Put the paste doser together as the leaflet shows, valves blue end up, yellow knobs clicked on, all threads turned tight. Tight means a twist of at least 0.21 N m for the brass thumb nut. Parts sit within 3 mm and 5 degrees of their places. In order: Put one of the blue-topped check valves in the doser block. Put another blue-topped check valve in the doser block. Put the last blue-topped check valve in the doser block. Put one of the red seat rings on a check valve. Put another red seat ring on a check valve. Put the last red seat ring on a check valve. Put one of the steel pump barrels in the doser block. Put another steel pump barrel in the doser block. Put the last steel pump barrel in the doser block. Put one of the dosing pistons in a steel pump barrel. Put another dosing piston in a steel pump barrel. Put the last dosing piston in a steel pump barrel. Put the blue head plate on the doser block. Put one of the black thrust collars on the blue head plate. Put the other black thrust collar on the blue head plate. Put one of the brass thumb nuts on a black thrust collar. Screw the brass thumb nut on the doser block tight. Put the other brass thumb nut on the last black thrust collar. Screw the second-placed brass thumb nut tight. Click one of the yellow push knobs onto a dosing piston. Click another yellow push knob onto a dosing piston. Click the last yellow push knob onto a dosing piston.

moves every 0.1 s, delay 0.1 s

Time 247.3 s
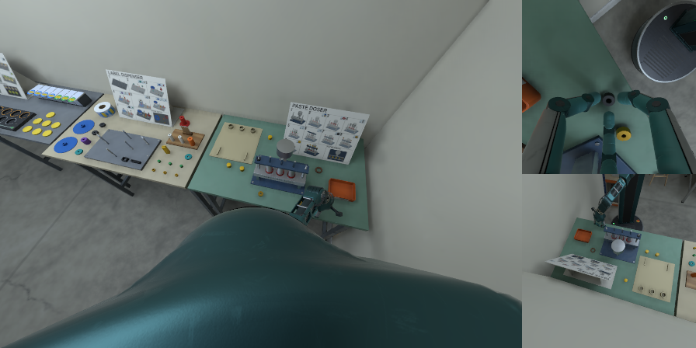C561 R571725322500600500403500478030t500476653i520512652m480511652e516645270

R500506500
R500503500
Rt500499500m499501500
hold
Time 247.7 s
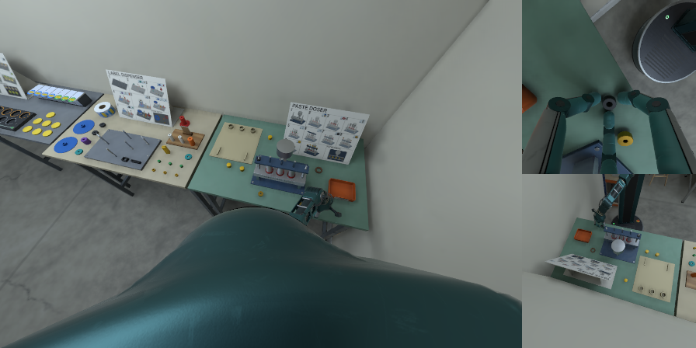C561 R572727323500600500403500478029t500477652i520512652m480511652e516644271

hold
Ri500500501
Rt500498501m498501501
Ri501500501
hold
Rt500502501i498499501m501499501
Rt500505500i496498500m503498500
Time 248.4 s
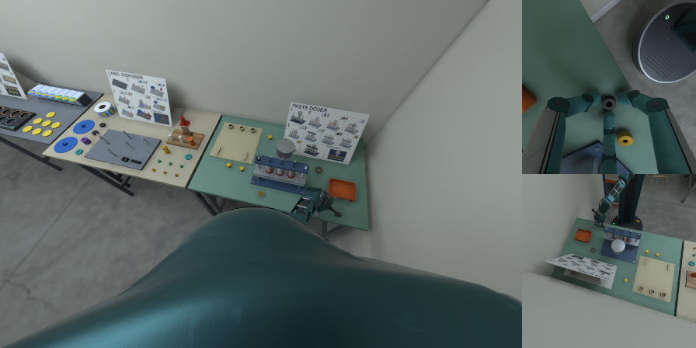C561 R572727323501600500403501478030t500477652i520511652m480512652e516644271

Rt500505500m504498500
Rt500506500i495497500m505497500
Rt500505500
Rt500505500i496498500m504498500
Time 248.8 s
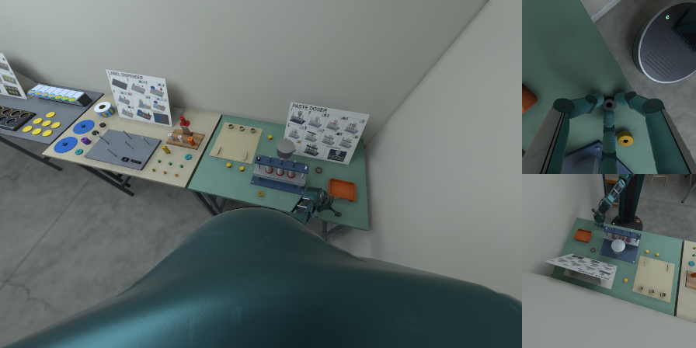C561 R572727323501600500403501478020t500482653i516509653m484509653e516644271

Rt500503498i496498498m503498498
Rt500507496i491495495m509495495
Rt500511494i486492492m514492492
Rt500512495i485492492m515491492
R499501499t500511495
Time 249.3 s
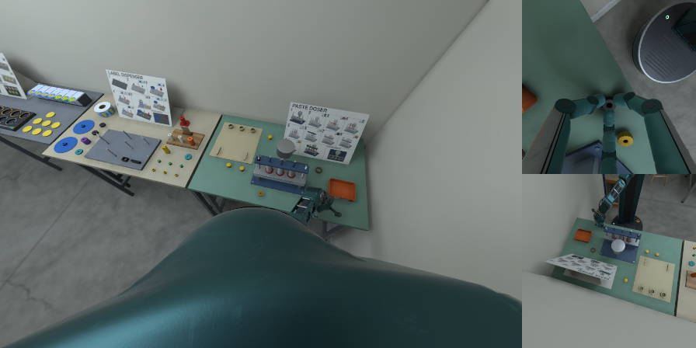C561 R572727323501600500403501478016t500484652i514508652m485509652e516644271

R499496499
R500488500
R500477503500501500500
R498469505500502500500
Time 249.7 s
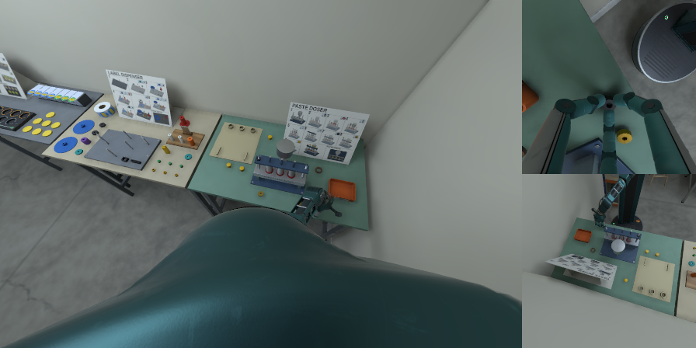C561 R571725322500600500403500478016t500484652i514508652m485508652e515645270

R496462509
R494457514
R493455517
R491456519500499501500
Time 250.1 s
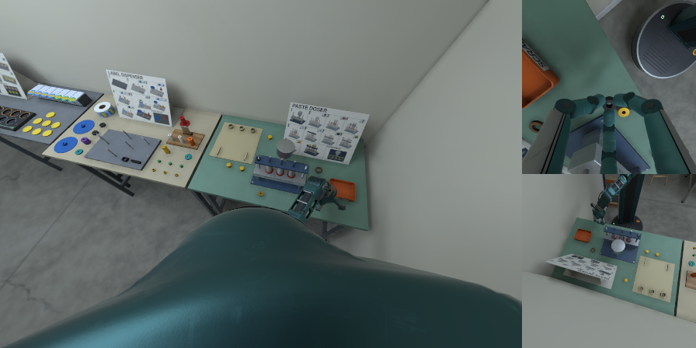C561 R570711326501600500402501479016t500484652i514508652m485508652e514645269

R489458522
R487459523
R485460525499499500500
R484463527
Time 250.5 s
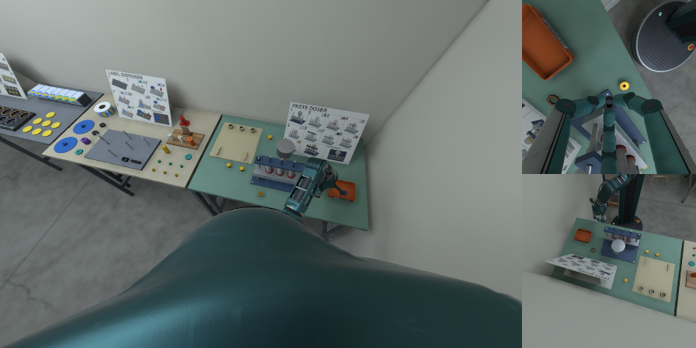C561 R566692334500600501402501479016t500484652i514508652m485508652e514643276

R483467530
R483471533
R484481534
R487491533500500501500
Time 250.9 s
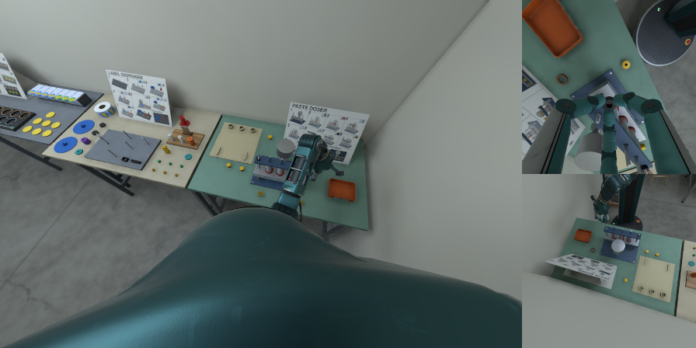C561 R558674349501600500403501478016t500484652i514508652m485508652e515638287

R492502524
R497509513
R500507505
R501502501
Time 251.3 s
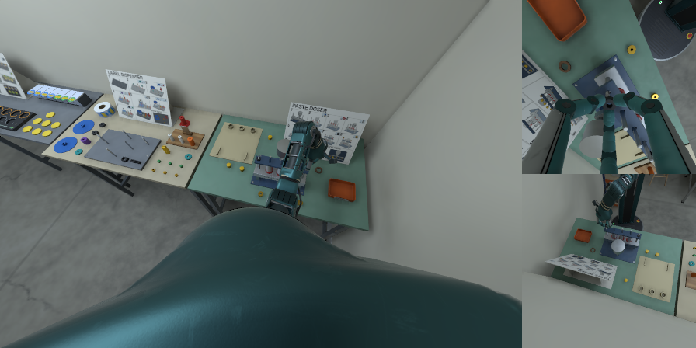C561 R554674359500600499403500478016t500484652i514508652m485508652e515632295

hold
hold
hold
hold
hold
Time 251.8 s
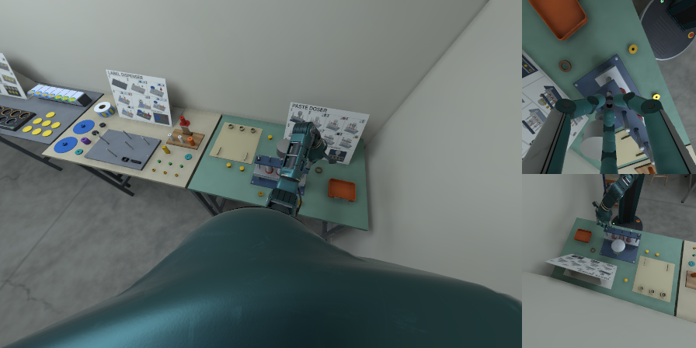C561 R554675360500600500403500478016t500484652i514508652m485508652e515632296

R500502500
R501504500500500499500
R501506499
R500507500
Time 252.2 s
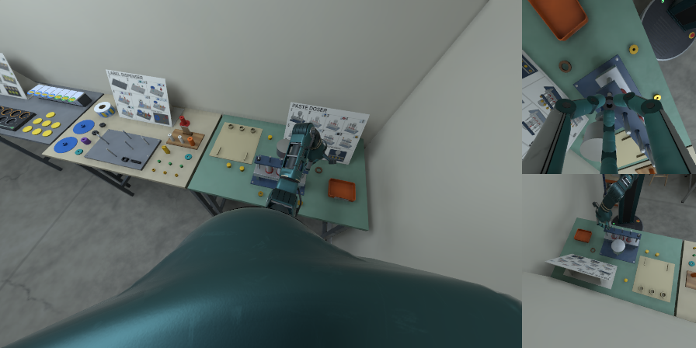C561 R555676360501600500403501478016t500484652i514508652m485508652e515633295

R500509500
R500511500
R500511500
R500509500
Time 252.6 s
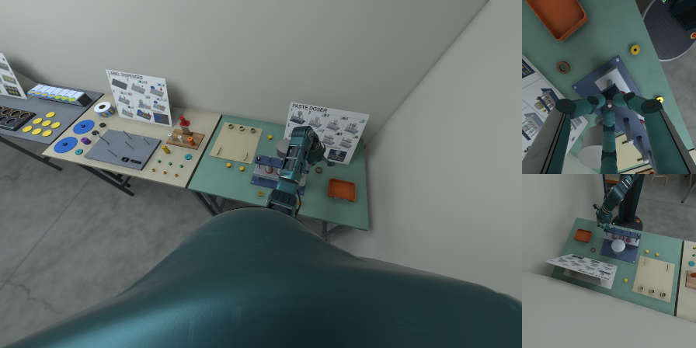C561 R555680360501600500403501478016t500484652i514508652m486508652e515633295

R500505500
hold
hold
hold
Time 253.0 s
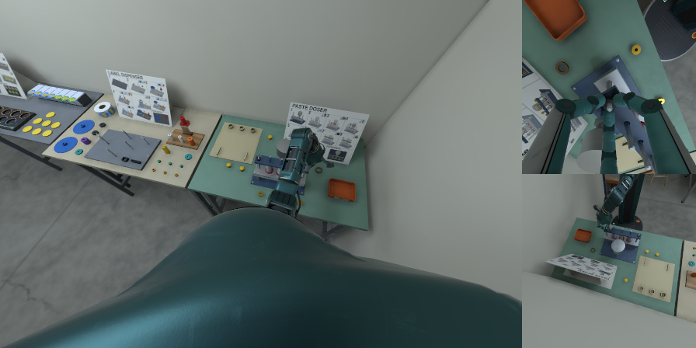C561 R555682360501600500403501478016t500484652i514508652m485508652e515633294

hold
R500500500500501500500t500506497i493496496m507496496
R500500500500502500500t500499500i499500500m501500500
R500501500500503500500i501500500m499500500
R500500500500503500500t500499500i501501500m499501500
R500494500t500498500i502501500m498501500
